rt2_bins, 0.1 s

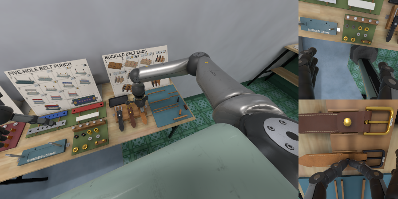R 502 -113 56, 4 -1 -100, 100 -2 4, 1, tips 0 -11 144, 23 97 134, 0 8 145, -23 97 134. L 399 339 346, 0 0 -100, 0 -100 0, 126, tips 0 76 145, 23 -74 147, 0 -74 147, -23 -74 147. Base. Head -22 54. Camera 122 -26 703, 54 -22 -81, -37 -93 0

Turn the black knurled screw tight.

0 128 128 128 128 128 166 236 128 128 128 128 128 128 128 129 128 128 129 127 128 128 128 128 128 128 0 128 128 128 128 128 128 128 128 128 128 128 128 128 128 128 128 128
